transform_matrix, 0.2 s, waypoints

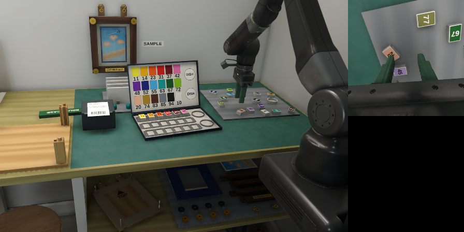R 607 -9 868, 0 0 -100, 99 -11 0, 43. Base. Camera -512 598 1382, 86 -25 -45, -25 -97 5
matrix: 0.105 0.994 -0.002 0.607 0.994 -0.105 0.005 -0.009 0.004 -0.002 -1.000 0.868; gripper: 0.043
base: 0.000 0.000 0.000

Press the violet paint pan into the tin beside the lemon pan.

matrix: 0.157 0.988 -0.003 0.607 0.988 -0.157 0.001 -0.072 0.000 -0.003 -1.000 0.862
